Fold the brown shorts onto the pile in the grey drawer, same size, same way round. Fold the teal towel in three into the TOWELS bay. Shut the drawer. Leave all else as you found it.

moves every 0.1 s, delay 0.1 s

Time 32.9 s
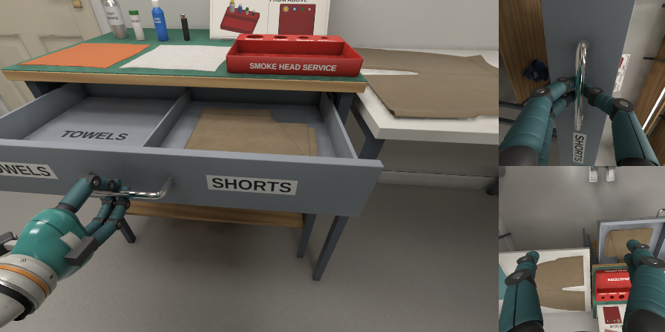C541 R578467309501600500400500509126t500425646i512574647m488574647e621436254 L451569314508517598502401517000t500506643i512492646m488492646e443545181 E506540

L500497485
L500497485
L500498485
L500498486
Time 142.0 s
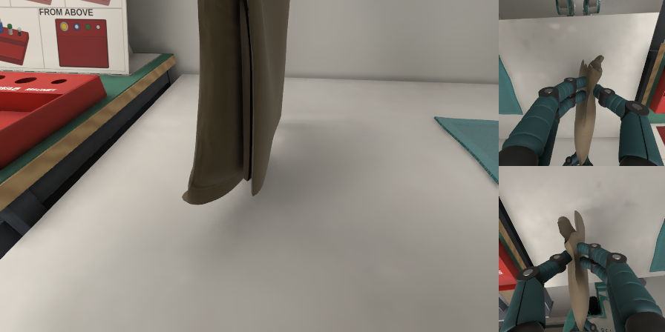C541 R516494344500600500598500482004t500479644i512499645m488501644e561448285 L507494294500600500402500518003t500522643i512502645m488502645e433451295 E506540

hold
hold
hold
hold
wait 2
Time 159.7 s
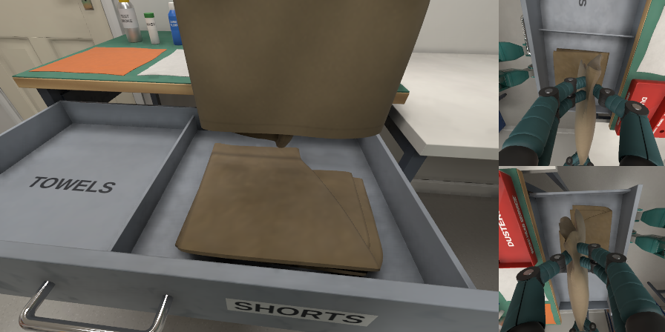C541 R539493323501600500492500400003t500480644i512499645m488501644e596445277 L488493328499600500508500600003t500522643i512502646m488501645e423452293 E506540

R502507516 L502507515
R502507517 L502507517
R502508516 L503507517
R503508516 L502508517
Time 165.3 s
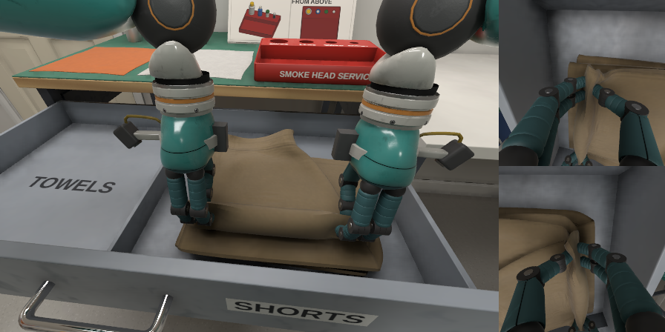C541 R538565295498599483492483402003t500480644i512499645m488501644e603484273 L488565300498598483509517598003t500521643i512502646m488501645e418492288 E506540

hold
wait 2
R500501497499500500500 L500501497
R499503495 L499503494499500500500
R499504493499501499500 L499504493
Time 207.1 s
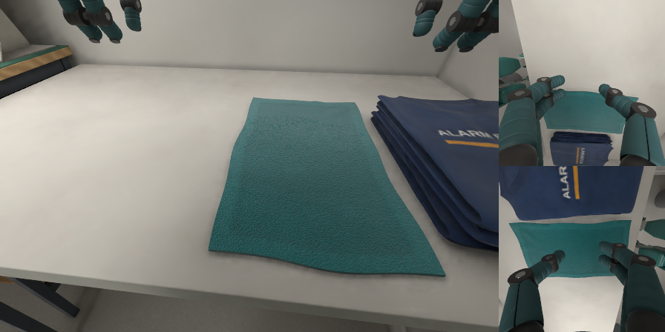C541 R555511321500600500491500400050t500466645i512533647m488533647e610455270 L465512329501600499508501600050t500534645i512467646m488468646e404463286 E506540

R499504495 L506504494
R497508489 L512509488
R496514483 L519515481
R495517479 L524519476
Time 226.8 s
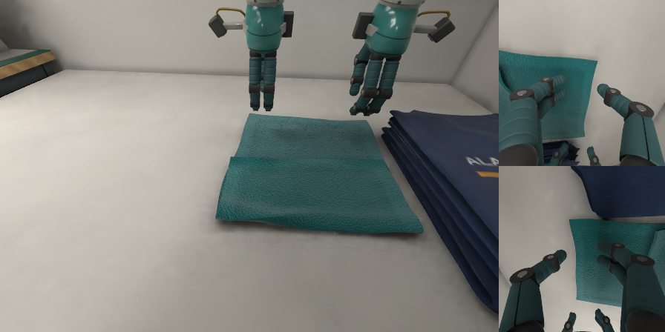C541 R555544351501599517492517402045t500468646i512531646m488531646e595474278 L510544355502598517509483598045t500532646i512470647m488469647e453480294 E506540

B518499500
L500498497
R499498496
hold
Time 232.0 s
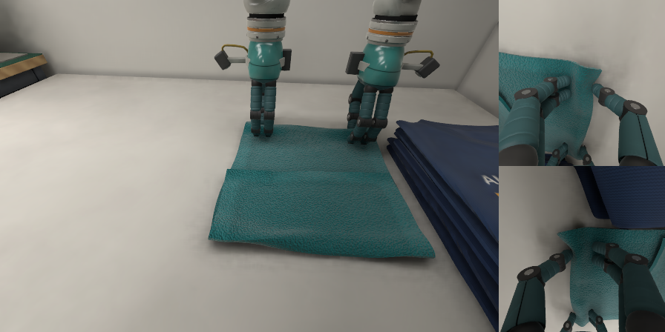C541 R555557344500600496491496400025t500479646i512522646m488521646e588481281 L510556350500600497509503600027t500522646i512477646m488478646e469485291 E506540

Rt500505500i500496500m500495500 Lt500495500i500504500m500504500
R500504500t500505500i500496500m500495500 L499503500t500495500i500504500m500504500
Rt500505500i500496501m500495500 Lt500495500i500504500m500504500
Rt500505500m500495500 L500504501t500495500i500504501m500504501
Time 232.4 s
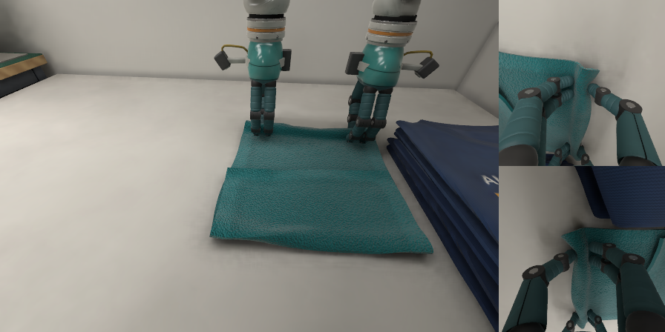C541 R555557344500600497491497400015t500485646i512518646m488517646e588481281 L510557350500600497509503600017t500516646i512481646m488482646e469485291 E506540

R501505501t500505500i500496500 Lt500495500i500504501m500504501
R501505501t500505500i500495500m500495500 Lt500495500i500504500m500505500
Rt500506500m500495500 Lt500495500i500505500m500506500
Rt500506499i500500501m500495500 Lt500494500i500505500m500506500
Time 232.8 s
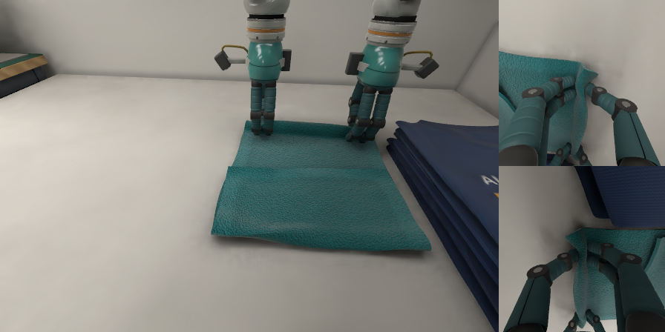C541 R555557344500600497492497400010t500488647i512516647m488514647e588481281 L510557350500600497509503600010t500511646i512484647m488486647e470485290 E506540

Rt500503499i500499500m500499500 Lt500494499i500501500m500505500
R501505501t500512494i500490497m500491497 L499504501t500498499m500506500
R501504500t500522489i500483494m500483493 L499504501t500496498i500503499m500502499
Rt500528484i500477491m500478490 Lt500487494i500510497m500509496
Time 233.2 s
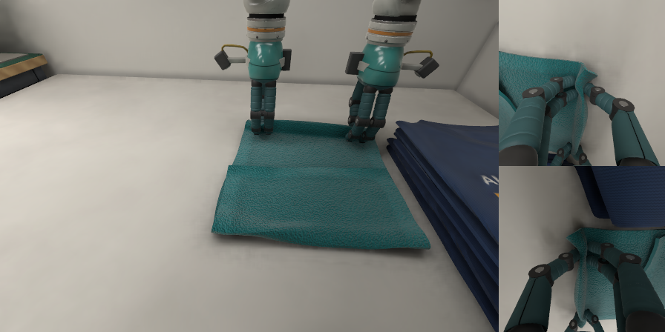C541 R555557344500600496492496400002t500494645i512513646m488512646e588481281 L510556350500600497509503600008t500511646i512484647m488488647e469485291 E506540

Rt500523486 L500503502t500477488i500517493m500516492
Lt500472484i500522491m500521490
Rt500523486 Lt500476485
hold
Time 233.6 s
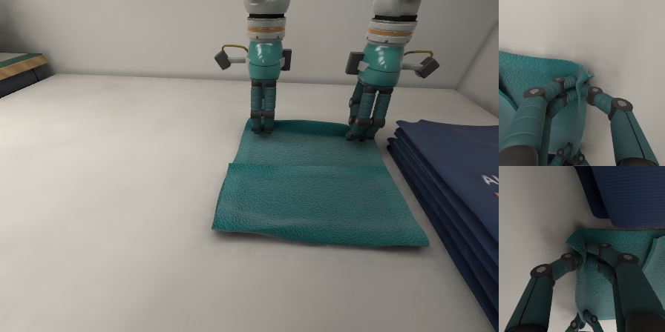C541 R555557344500600497492497400001t500494644i512513646m488512646e588481281 L510556350500600497509503600000t500505644i512486646m488489646e470485290 E506540

R501504501
L499503500
L499504500
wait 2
R501505500
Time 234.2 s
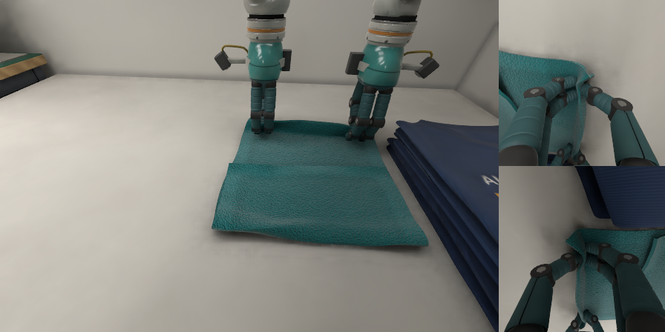C541 R555557344500600497492497400001t500494644i512513646m488512646e588481281 L510557350500600497509503600000t500505644i512486646m488489646e469485290 E506540

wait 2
L499505501
hold
L499504501
hold
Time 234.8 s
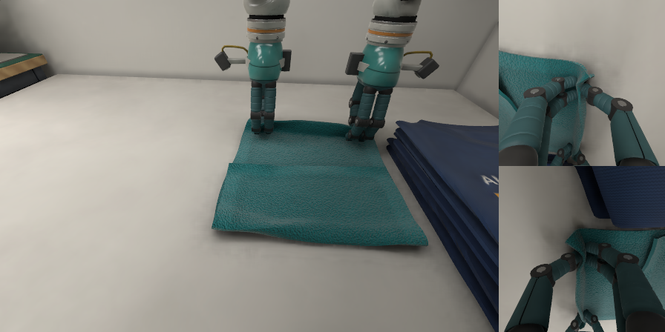C541 R555557344500600497492497400001t500494644i512512646m488512646e588481281 L510557350500600497509503600000t500505644i512486646m488489646e470485290 E506540

R501504500
L499503501
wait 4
L499504500
hold
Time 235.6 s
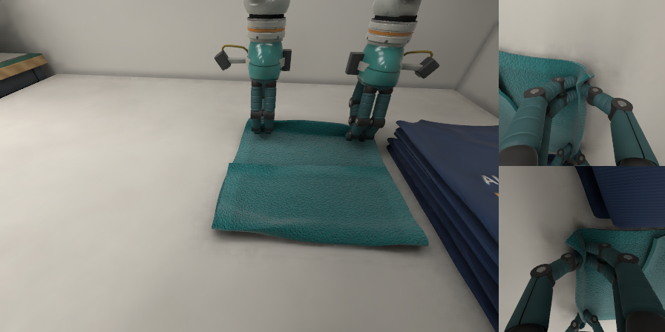C541 R555557344500600497492497400001t500494644i512512646m488512646e588481281 L510557350500600497509503600000t500505644i512486646m488489646e470485290 E506540

hold
R500500499 L499500500
R500495498 L499495499
R501489497501500500500 L498489497501499500500
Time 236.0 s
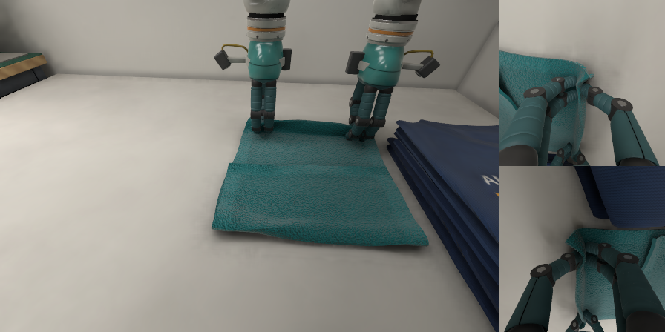C541 R554556343500600497492497400001t500494644i512512646m488512646e589481281 L510556349500600497509503600000t500505644i512486646m488489646e467484291 E506540

R501483496 L498483494
R499484491501500500500 L497484490501500500500
R498488487 L497488487
R498491486 L496490485
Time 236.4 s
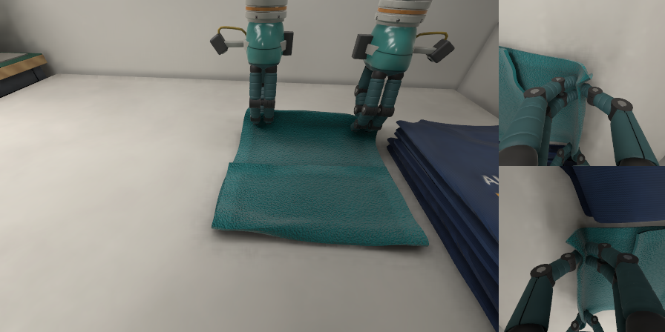C541 R554549340500600499491499400001t500494644i512512646m488512646e595477279 L510549345500600499508501600000t500505644i512486646m488489646e456483294 E506540

R498491486 L496490485
R498490486 L496490485
R498490486 L496489485
R498490485 L497489485
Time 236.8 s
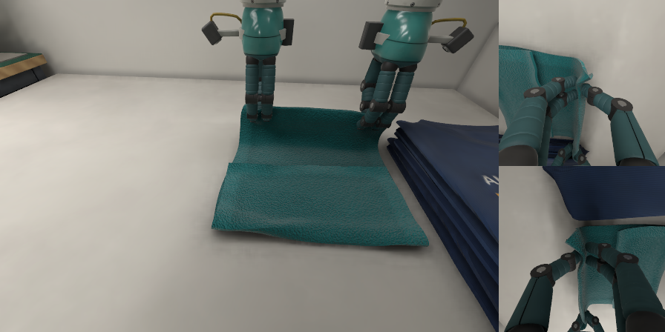C541 R553545334500600499491499400001t500494644i512512646m488512646e599474277 L508545340500600499508501600000t500505644i512486646m488489646e449483295 E506540

R498490485 L497490485
R498490486 L497489485
R498491486 L497489485
R498491485 L496489485
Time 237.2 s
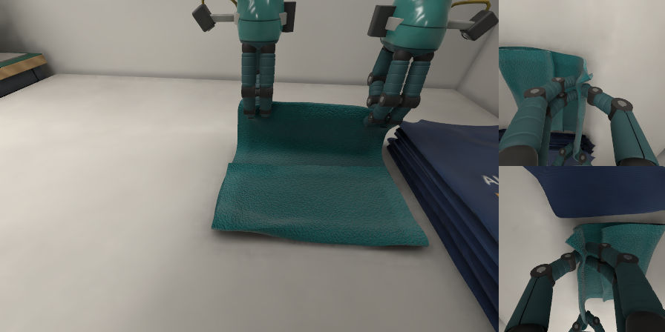C541 R552540328500600499491499400001t500494644i512512646m488512646e603472275 L507540333500600499508501600000t500505644i512486646m488489646e443482295 E506540

R498491486 L497490485
R498493486499500500500 L497493486e492495501
R499497486 L497497486499500501500
R498504487499500500500 L497504486
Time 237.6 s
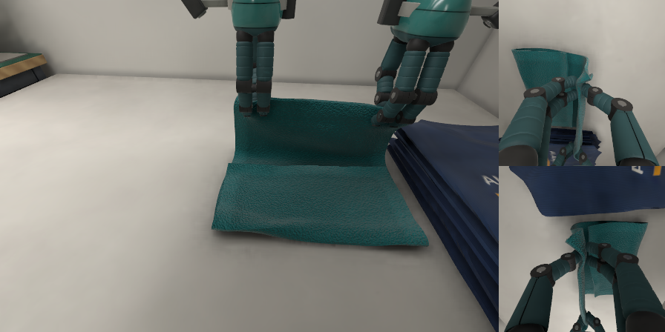C541 R551537321500600498491498400001t500494644i512512646m488512646e607469273 L506536326500600498508502600000t500505644i512486646m488489646e438480295 E506540

R498510487 L497510486499500500500
R498512487499500500500 L497513486498500500500
R498512487498500500500 L497513486
R498513487 L497513486
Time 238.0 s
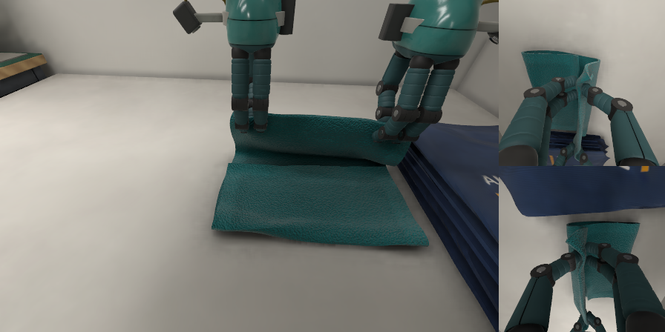C541 R550541315500600497491497400001t500494644i512512646m488512646e609471272 L505540319500600497508503600000t500505644i512486646m488489646e435484294 E506540

R498513487 L497514485499500500500
R498512487499500500500 L497513486
R498512487 L497513487499500501500
R499510489499500500500 L498510489
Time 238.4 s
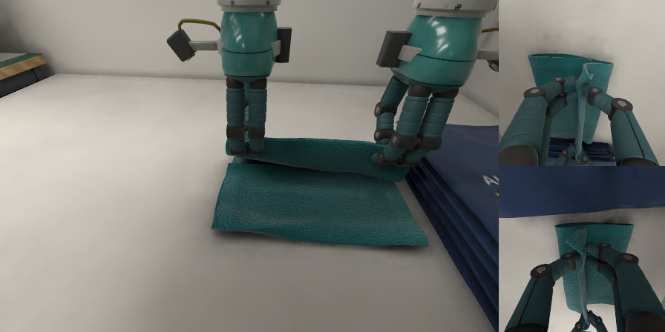C541 R549546310500600496492496400001t500494644i512512646m488512646e610474271 L504546313499600496508504600000t500505644i512486646m488489646e432487293 E506540

R499507493 L499507492499500500500
R500504496 L499505496
hold
hold
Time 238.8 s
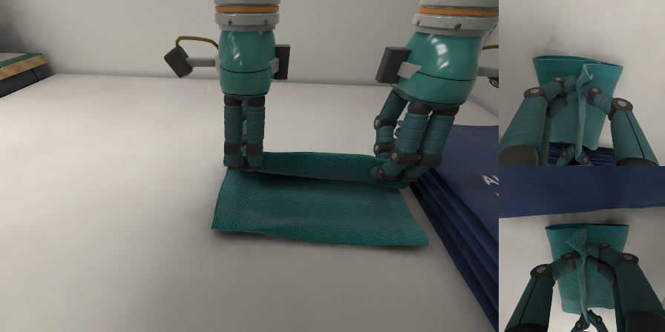C541 R549548307500600495491495400001t500494644i512512646m488512646e610475270 L504548311499600495508505600000t500505644i512486646m488489646e432489292 E506540

hold
R500502500499500500500 L499501498499500500500
R500503499 L499502496
R500503497498500500500 L499503495498500500500
R499503495498500501500 L499503493498500501500
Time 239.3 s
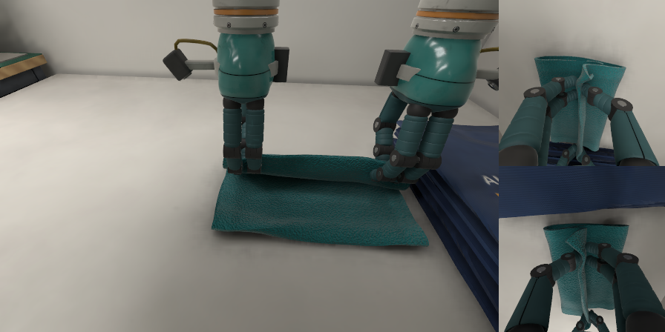C541 R548548307500600493491493401001t500494644i512512646m488512646e610475270 L504548309500600493508507599000t500505644i512486646m488489646e431489292 E506540

R499504495497500501500 L498503492498500501500
R500504495497500500500 L498503491497500500500
R499504496498500500500i500481491 L498504492497500500500
R499504496498500500500 L499504492498500500500
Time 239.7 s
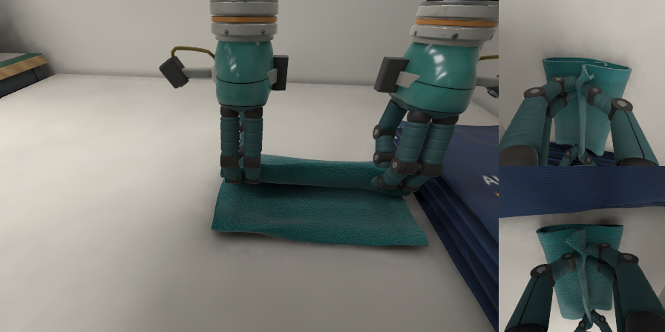C541 R548550304499599490491490401001t500494644i512512646m488512646e610476270 L503550306499599490508510599000t500505644i512486646m488489646e431491291 E506540

R500503496498500500500 L499503493498500500500
R500502497 L499502496
R500502498499500500500 L499501498
hold
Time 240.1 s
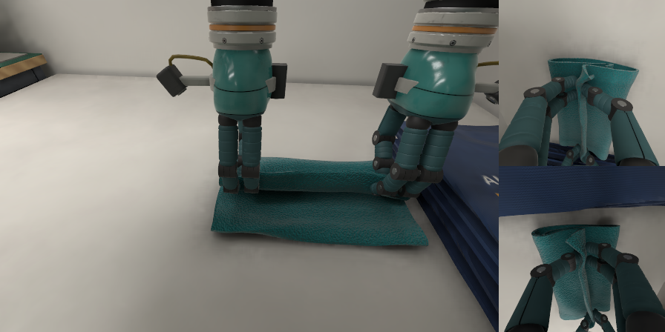C541 R548551303499599488491488401001t500494644i512512646m488512646e610477270 L503551304499599488508512599000t500505644i512486646m488489646e430492291 E506540

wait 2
Rt500519488i500485493m500483492 Lt500481489i500517493m500516493
Rt500501496i500498497m500497497 Lt500499497i500503498m500502498
Rt500480501i500514500m500514500 Lt500520501i500488500m500485501
Rt500475502i500519501m500520501 Lt500527501i500482500m500479501
Rt500474502i500519502m500521501 Lt500528501i500481501m500477501
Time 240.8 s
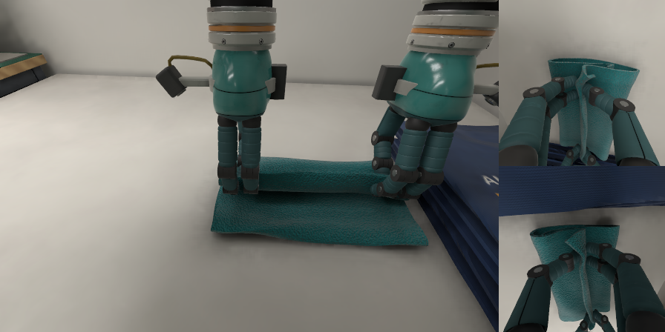C541 R548551303499599487491487401017t500484644i512518645m488518646e610477270 L503551304499599488508512599016t500515645i512481646m488483646e430492291 E506540

Rt500487501i500510501m500511501 Lt500514500i500490500m500488500
Rt500495500m500504500 Lt500504500m500496500
Lt500499500
Lm500501500
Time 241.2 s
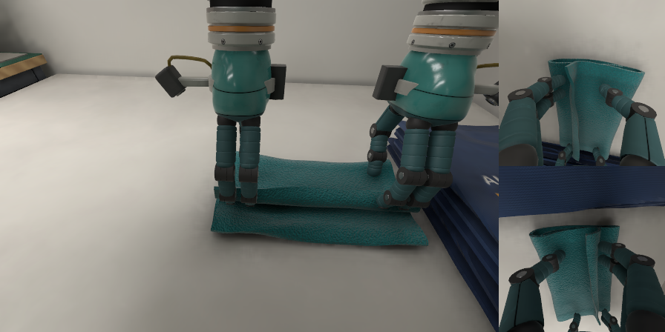C541 R548551303499599487491487401049t500466646i512532647m488532647e610477270 L503551304499599488508512599050t500534645i512468646m488467647e430492291 E506540

Rt500501500
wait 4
L501500499
hold
hold
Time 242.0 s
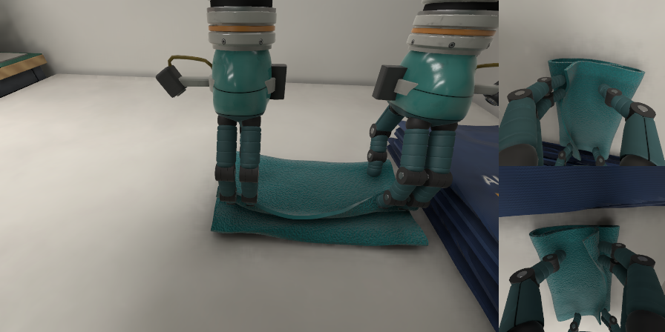C541 R548551303499599487491487401048t500467646i512532647m488532647e610477270 L503551303499599488508512599049t500534645i512468646m488468647e430492291 E506540

hold
R500500498t500496500i500504500m500503500 L500500498t500503500i500497500m500497500
R499499495501500500500 L499500495
R499499491 L499500493501500500500
R498499488501500500500 L499499491
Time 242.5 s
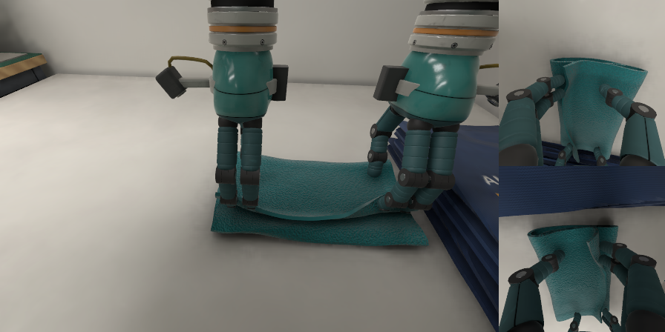C541 R548551302499599488491488401053t500464646i512535647m488534647e611477269 L503551302499599488508512599053t500536645i512466646m488466647e430492291 E506540

R498499487502499500500 L499499490501501500500
R498499488 L499500490502501500500
R499499488503500499500 L499500489503500500500
R498499488504500499500 L499499489504500500500
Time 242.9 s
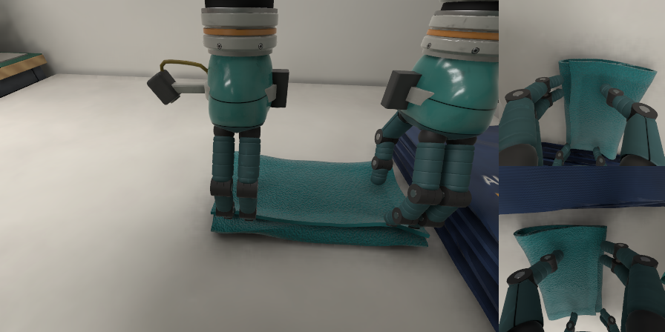C541 R547550296499600491492491401055t500463646i512535647m488535647e613476268 L503550298499600491509509599054t500536645i512465646m488465647e428492290 E506540

R498499487506500500500 L499499490506500500500
R498500487508500500500 L499500490508500499500
R499500489508500499500 L499500491508500499500
R499500492506500499500 L499500494506500500500
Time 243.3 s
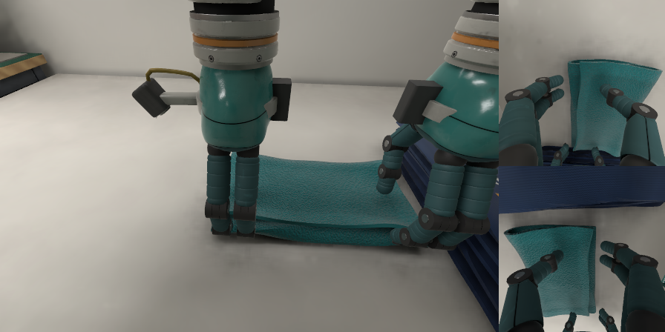C541 R546550291500600501492501400055t500463646i512535647m488535647e615476266 L502550293500600501509499600054t500536645i512465646m488465647e426493290 E506540

R499500496 L500500497
hold
hold
hold
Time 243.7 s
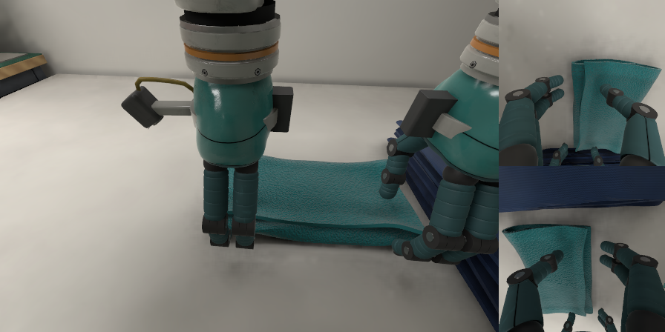C541 R546550290500600505492505400055t500463646i512535647m488535647e616476265 L502550292500600505509495599054t500536645i512465646m488465647e427493290 E506540

R500502501501500500500t500497500i500503500m500503500 L500502502501500499500t500503500i500497500m500497500
R500504503503501500500e500499501 L500504503503500499500
R500505503503501500500i500502500 L500505503503499500500
R500504503503500500500 L501504503503499500500
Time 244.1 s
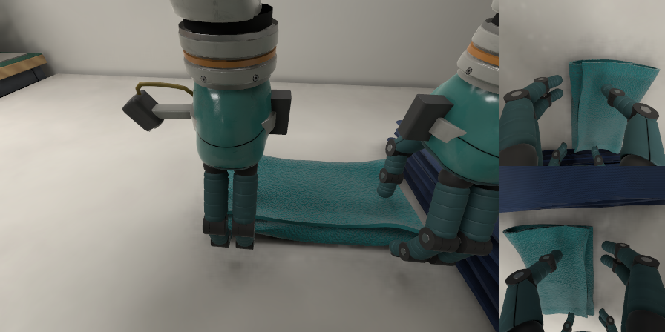C541 R546551291501600508491508401059t500461646i512538647m488537647e616476266 L502551293500600508508492599059t500539645i512463646m488463647e426493290 E506540

R500504503503500500500 L501504504503500499500
R500504503503500500500 L501504503503500499500
hold
R500501500
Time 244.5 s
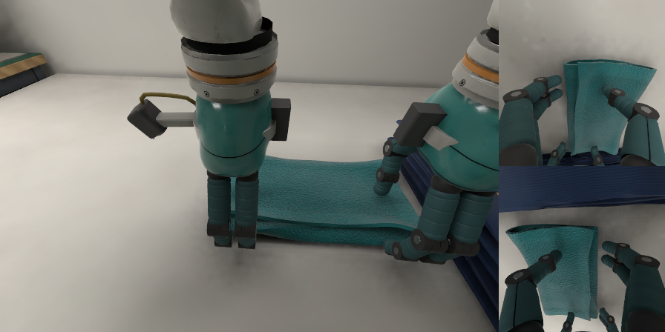C541 R546553292501599512491512401060t500461646i512538647m488538647e616477266 L503553295501599512508488599059t500539645i512463646m488462647e426494290 E506540

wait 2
L500501501
R500501501 L500502501
R500502501 L500502500
R500503500 L500502500
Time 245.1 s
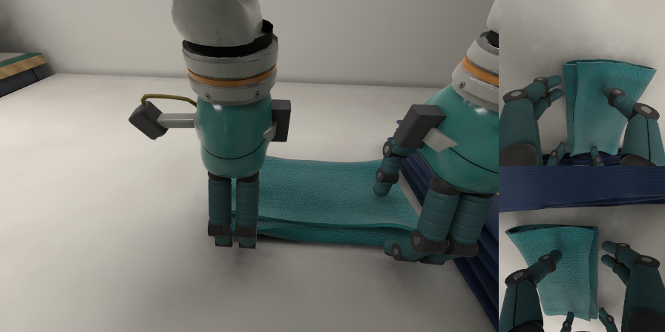C541 R546553292501599512491512401060t500461646i512538647m488538647e616477265 L503553295501599512508488599059t500539645i512463646m488462647e426494290 E506540

R500503500 L500503500
R500503500 L500503500
R500503500 L500503501
R500503501 L500503501
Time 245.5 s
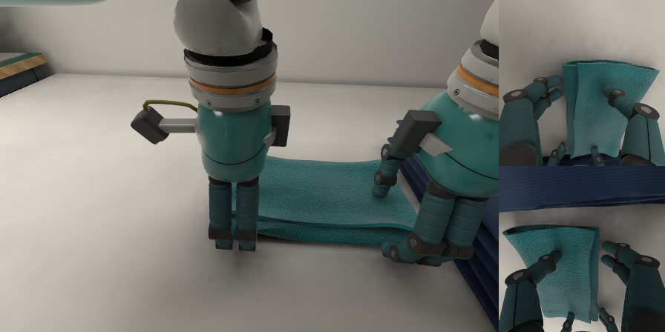C541 R546554292501599512491512401060t500461646i512538647m488538647e616478265 L503554295501599512508488599059t500539645i512463646m488462647e426495289 E506540

R500503501 L500503500
R500503500 L500503500
R500504500 L500503500
R500504500 L501502500
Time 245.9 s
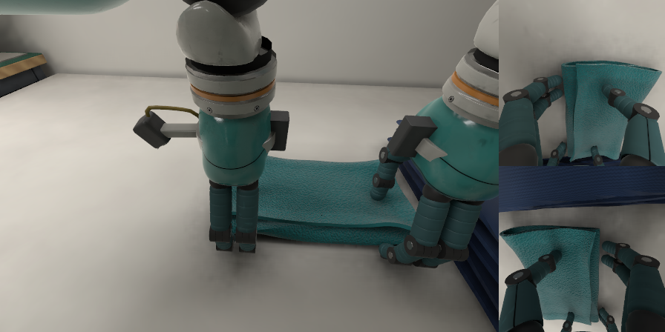C541 R546556292501599512491512401060t500461646i512538647m488538647e615479265 L502556295501599512508488599059t500539645i512463646m488462647e426495289 E506540

R500503500 L501502500
R500503501 L500503501
L500503501
hold
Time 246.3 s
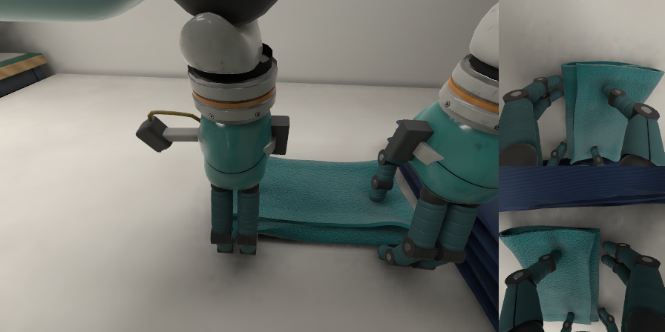C541 R546556292501599512491512401060t500461646i512538646m488538647e615479266 L503556295501599512508488599060t500539645i512462646m488462647e427496289 E506540

R500503500
hold
Li500499501
Rt500504500i500496501m500496500 Lt500496500i500504500m500504500
Rt500505500i500495500m500495500 Lt500495500m500505500
R500502501t500505500 Li500505500
Rt500505500i500495500m500495500 Lt500495500i500505500m500505500
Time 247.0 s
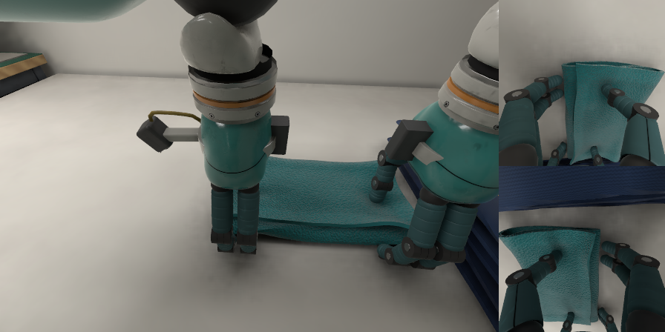C541 R546556292501599512491512401055t500463646i512536646m488534647e615479266 L503557295501599512508488599055t500537645i512465646m488465646e427496289 E506540

Rt500505500i500495500m500495500 Lt500495500m500505500
Rt500505500m500495500 Lt500495500i500504500m500505500
Rt500506500i500496501m500495500 L499502500t500495500i500504500m500505500
R500503499i500496501m500495500 Lt500495500i500504500m500505500
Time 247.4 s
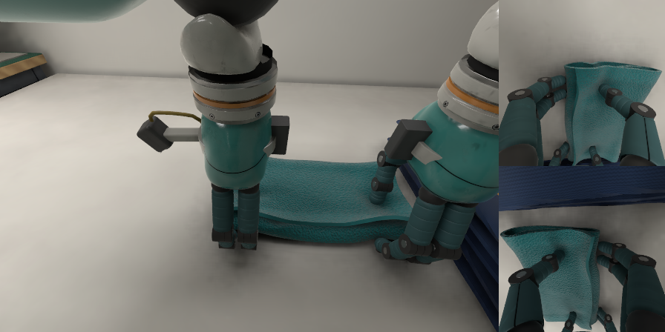C541 R546556293501599512491512401047t500466646i512531646m488530647e615479266 L503557295501599512508488599048t500534645i512468646m488470646e427496289 E506540

Rt500506500i500495500m500495500 L500503500t500495500i500504500m500505500
Rt500506500i500495500m500495500 Lt500495500i500504500m500505500
Rt500506500i500495500m500495500 Lt500495500i500504500m500505500
Rt500506499i500495500m500495500 Lt500495500i500504501m500505500
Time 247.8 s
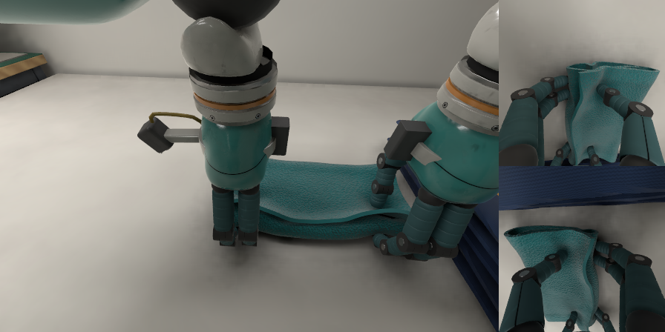C541 R546557293501599513491513401037t500471646i512526646m488524647e615480266 L503557296501599513508487599039t500530646i512473646m488476646e427496289 E506540

Rt500506499i500495500m500495500 Lt500499500i500504501m500505500
Rt500501500i500495500m500495500 Li500504500m500505500
Ri500495500m500495500 Lt500501500i500505500m500505500
Ri500495500m500495500 Li500505500m500505500
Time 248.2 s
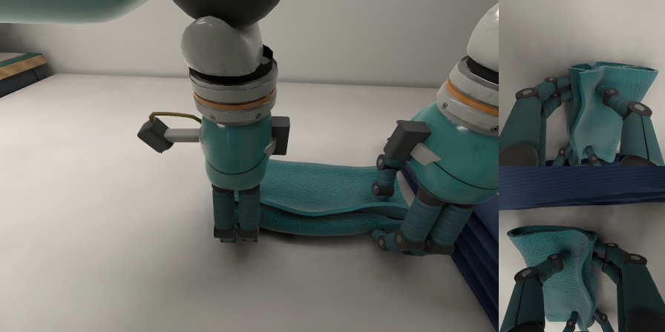C541 R546557293500599513491513401029t500474646i512521647m488518647e615480266 L503557296501599513508487599033t500530646i512477647m488481647e427496289 E506540

R501503499i500495500m500495500 Li500505500m500505500
Ri500495500m500495500 Li500505500m500505500
Ri500495500m500495500 Li500505500m500505500
Ri500495500m500495500 Li500505500m500505500
